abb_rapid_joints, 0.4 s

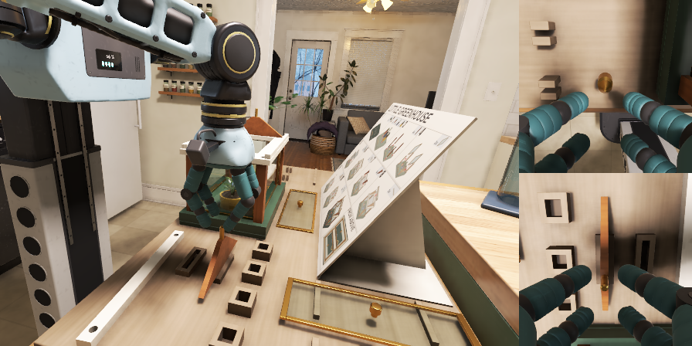R joints 97 56 -109 105 -90 76 49, 466 -244 109, 0 0 -100, -100 0 0, 19, tips 19 -18 131, 19 17 131, -19 18 131, -19 -17 131. L joints 90 60 -111 133 -105 75 -15, 334 186 73, 0 0 -100, -1 -100 0, 25, tips 19 20 131, 19 -20 131, -19 -20 131, -19 20 131. Torso joints 723. Base. Camera 591 -596 295, -19 93 -30, 97 22 7
T_ROB_R: MoveAbsJ [97.1,55.8,-109.3,105.1,-89.8,75.6,48.7], vmax, fine, tool0;
T_ROB_R: g_MoveTo 18.6;
T_ROB_R: Set_thumb [18.7,-17.7,131.0];
T_ROB_R: Set_index [18.6,17.0,131.4];
T_ROB_R: Set_middle [-18.6,17.8,131.0];
T_ROB_R: Set_ring [-18.6,-17.3,130.9];
T_ROB_L: MoveAbsJ [90.2,60.0,-111.2,133.1,-104.8,74.7,-15.4], vmax, fine, tool0;
T_ROB_L: g_MoveTo 24.5;
T_ROB_L: Set_thumb [18.7,20.4,131.1];
T_ROB_L: Set_index [18.6,-20.4,131.0];
T_ROB_L: Set_middle [-18.6,-20.2,131.1];
T_ROB_L: Set_ring [-18.6,20.3,131.1];
Set_torso [723.0];
Set_base [0.0,0.0,0.0];

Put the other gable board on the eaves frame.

T_ROB_R: MoveAbsJ [91.2,53.0,-111.3,101.7,-94.0,70.0,49.4], vmax, fine, tool0;
T_ROB_R: g_MoveTo 7.8;
T_ROB_R: Set_thumb [18.7,-12.7,131.0];
T_ROB_R: Set_index [18.6,11.0,131.4];
T_ROB_R: Set_middle [-18.6,12.8,131.0];
T_ROB_R: Set_ring [-18.6,-12.3,130.9];
T_ROB_L: MoveAbsJ [90.2,59.9,-111.2,133.0,-104.9,74.7,-15.4], vmax, fine, tool0;
T_ROB_L: g_MoveTo 24.6;
T_ROB_L: Set_thumb [18.7,20.4,130.8];
T_ROB_L: Set_index [18.6,-20.5,130.8];
T_ROB_L: Set_middle [-18.6,-20.4,130.9];
T_ROB_L: Set_ring [-18.6,20.6,130.8];
Set_base [0.1,0.1,0.0];
